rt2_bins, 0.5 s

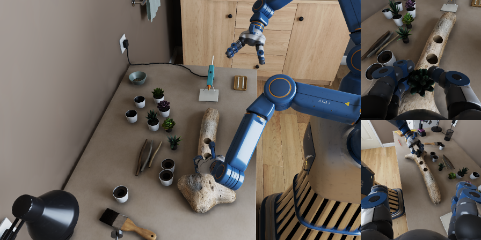R 457 -248 334, 25 77 -59, 95 -32 -1, 115, tips 0 -72 116, 15 70 117, -15 70 117. L 568 152 117, 40 -70 -60, -88 -48 -3, 23, tips 0 23 116, 15 -20 116, -16 -25 119. Camera 495 864 1027, 16 -70 -69, -98 -18 -5

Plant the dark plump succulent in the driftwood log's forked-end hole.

0 128 128 128 128 128 128 0 128 128 128 128 128 128 128 128 128 128 128 107 128 128 128 238 128 128 128 128 128 128 128 128 128
